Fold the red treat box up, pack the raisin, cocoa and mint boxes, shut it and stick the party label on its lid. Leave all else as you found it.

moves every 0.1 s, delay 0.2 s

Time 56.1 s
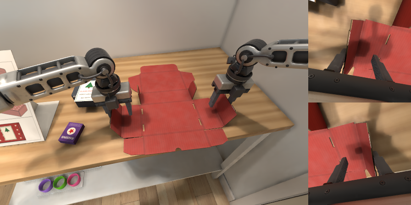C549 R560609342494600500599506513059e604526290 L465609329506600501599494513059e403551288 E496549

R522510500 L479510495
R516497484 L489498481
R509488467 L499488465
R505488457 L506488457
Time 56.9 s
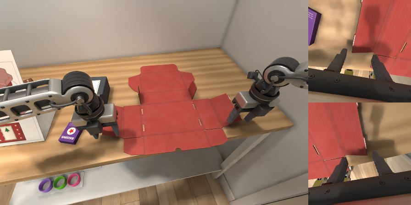C549 R571611321494600500599506513059e618527272 L459612307506600501599494513059e390553277 E496549

R462502490 L540502500
R468511497 L532511505
R480519499 L519519503
R491514499 L508514501
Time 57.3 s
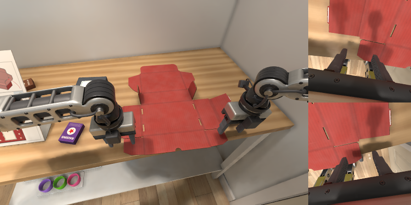C549 R559612315494600500599506513059e616527275 L473612304506600501599494513059e398556283 E496549

L503505501
R500500500
hold
R500501500
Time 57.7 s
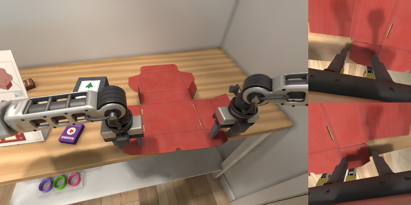C549 R555617315494600500599506513059e613529280 L476617304506600501599494513059e403559285 E496549

R500504500 L500503501
R499506500 L500506502
R499507501 L501507501
R499506501 L502506501
R496503499 L505503501
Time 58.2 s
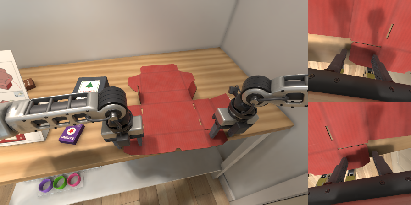C549 R555618314494600499599506513059e612529281 L476618305506600501599494513059e404560284 E496549

R492502499 L508502501
R491501499 L509501501
R493499499500500500500 L507499501
R495493499500500498500 L505494501500500501500
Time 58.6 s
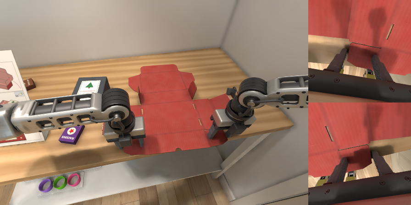C549 R554619315495600500599505513059e611530283 L477619305505600501599495513060e405561285 E496549

R493487499501500496500 L507487501500500505500
R488480499501500494500e489488513 L512480501499500507500e511496509
R487477498501499494500 L514477502499500506500e521490515
R498486500500499500500 L503486500500500499500
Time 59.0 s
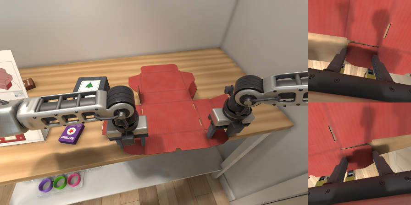C549 R553616314502600501599498512061e608527286 L478616305497600500599503513061e411559289 E496549

R512498502499500507500 L489497499501501493500
R513501502 L486501498501500494500
R505500500
R501501500
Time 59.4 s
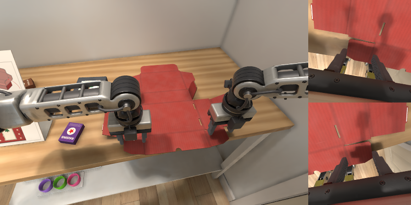C549 R554611315501600500599499512059e611526282 L477611305499600500599501513059e407557288 E496549

hold
hold
hold
R501515500499500503500 L499515501500500497500
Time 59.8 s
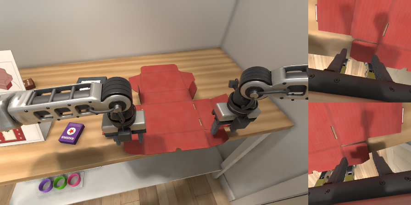C549 R555611315500600500599500512059e611527282 L476611305500600500599500513059e406557288 E496549

R501528500499500506500 L500528501501501494500
R497521499499500505500 L503522501501501495500
R493505499500500504500 L507506501501500497500
R492493500500500505500 L508493501500500496500
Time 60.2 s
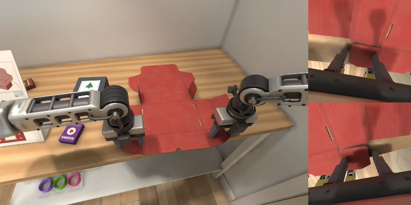C549 R555619314495600499599505512059e612529282 L476619305505600500599495512059e405560285 E496549

R492486500500500506500 L508485501501500494500
R489480499499500507500 L511480501501500492500
R485477498499500508500e504492495 L514478501501500492500e497498500
R480479497499499507500 L520479502501500493500e505497505
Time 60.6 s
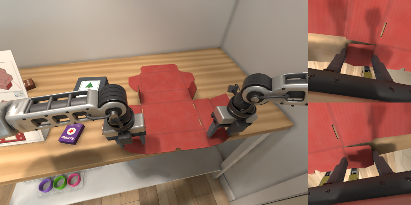C549 R552615314489599499599511512060e613529280 L479615306511599502599489512060e404560285 E496549

R477482497499499507500 L524481502501500493500e510497508
R476485497499500507500 L525484503501500493500e511499507
R475487497500501507489 L525487503500500493489
R476493497500500507500 L523493503500500493500
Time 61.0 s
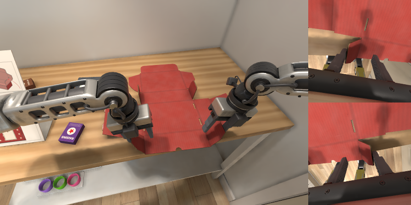C549 R543606313478597497597522512059e613526280 L488606306522598503597478512059e406558287 E496549

R479499497499500507482 L521499502501500493479
R482506498 L518507502
R485513499500500502490 L515513502501500499490
R487519499 L513518502
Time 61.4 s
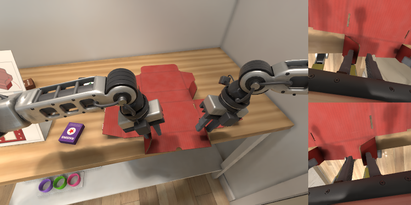C549 R534604312470595497595530512030e611527282 L497604307530595504595470512030e410559289 E496549

R488521498 L512521501
R490521498 L510522501
R493519499 L507519501
R496513500 L504513500
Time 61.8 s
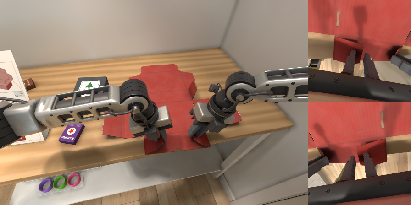C549 R528613311469595496594531512020e606531288 L503614308530595504595470512020e416564289 E496549

R498507500 L502506500
R499503500500500500500
L501503500499500499500
R499503500
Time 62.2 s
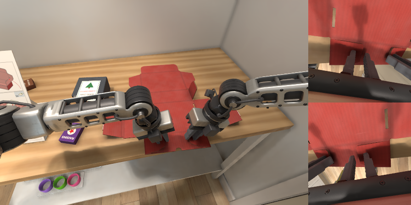C549 R527616311470595497594531512020e605533290 L504616309530595504595470512020e417565289 E496549

hold
R499500500 L501501500
R499485501e502489499 L501489500
R498470503500500500510 L501476499500500500494
R495468514501500494500 L498468492502500503500
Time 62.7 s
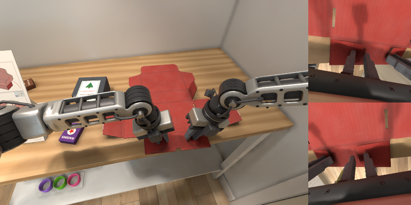C549 R527616311470595496595530512020e605531290 L504616308530595504595470512020e417565289 E496549

R490477527501500488522 L496472483502500507493
R485490537501500484500 L494485476503499511500
R484502539502500483511 L490498472504499513495
R484516538502500486500 L482508474504499511500
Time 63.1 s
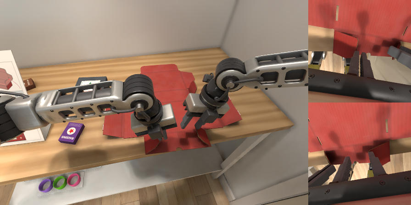C549 R525605317478598498597522512044e600525295 L503605305525597506596474512005e418560292 E496549

R484526535502500491505 L474514480503499509500
R485531527501500495500 L472517489
R489530518 L476515496500500502500
R495525509 L485508500
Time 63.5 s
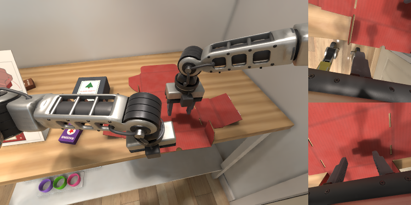C549 R518610334499600500599502512060e579527307 L496607294509599511599490512000e419559293 E496549

R499518503 L495503502
R500514501 L500500502
R501517500 L500500503
R501518500 L500501507
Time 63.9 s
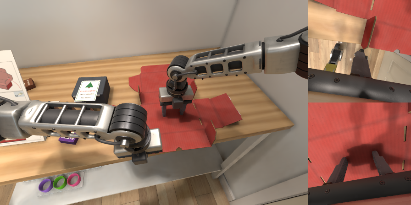C549 R514619339500600500599500512060e572533309 L489611294507599512599491512000e413560290 E496549

L499501511
L499498512
L499495512e499500500
L498492514e499497501
